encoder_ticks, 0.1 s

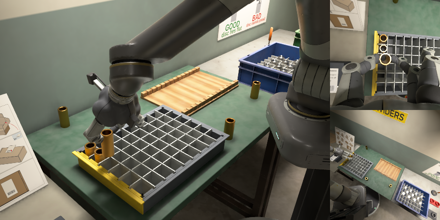R joints -55 31 -36 104 -28 48 149, 629 136 1017, 33 -36 -87, -62 -78 9, 27, tips 0 -26 175, 30 100 175, 0 25 178, -30 100 175. Torso joints 767. Base. Camera 433 822 1501, 5 -86 -51, -100 -7 2
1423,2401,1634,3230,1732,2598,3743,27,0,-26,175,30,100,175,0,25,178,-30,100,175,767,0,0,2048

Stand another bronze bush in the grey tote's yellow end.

1419,2406,1636,3233,1732,2600,3747,13,0,-3,166,30,99,175,0,-10,161,-30,99,175,767,0,0,2048
